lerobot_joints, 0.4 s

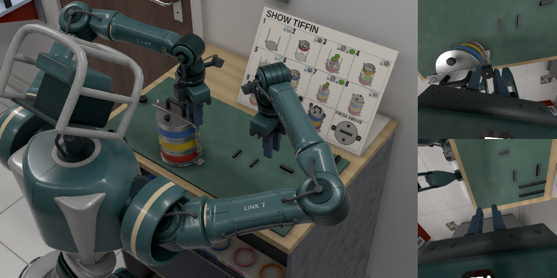R joints 119 56 -95 112 -67 102 -33, 390 -240 198, 0 0 -100, 100 -1 0, 20. L joints 121 15 -100 97 -61 86 54, 392 -1 176, 0 0 -100, -41 -91 0, 26. Torso joints 361. Base. Camera -457 -809 1177, 55 49 -68, 63 -77 -6
{"right_j1.pos": 119.4, "right_j2.pos": 56.2, "right_j3.pos": -95.0, "right_j4.pos": 111.6, "right_j5.pos": -67.5, "right_j6.pos": 101.9, "right_j7.pos": -32.6, "right_grip.pos": 18, "left_j1.pos": 120.7, "left_j2.pos": 14.8, "left_j3.pos": -100.0, "left_j4.pos": 96.7, "left_j5.pos": -60.6, "left_j6.pos": 85.6, "left_j7.pos": 53.9, "left_grip.pos": 23, "t1.pos": 360.6, "forward.pos": 0.0, "left.pos": 0.0, "turn_left.pos": 0.0}

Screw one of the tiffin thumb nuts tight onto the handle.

{"right_j1.pos": 119.4, "right_j2.pos": 56.2, "right_j3.pos": -95.1, "right_j4.pos": 111.6, "right_j5.pos": -67.5, "right_j6.pos": 101.9, "right_j7.pos": -32.6, "right_grip.pos": 18, "left_j1.pos": 119.5, "left_j2.pos": 14.7, "left_j3.pos": -98.6, "left_j4.pos": 96.5, "left_j5.pos": -61.7, "left_j6.pos": 86.7, "left_j7.pos": 45.5, "left_grip.pos": 13, "t1.pos": 360.5, "forward.pos": 0.0, "left.pos": 0.1, "turn_left.pos": 0.0}
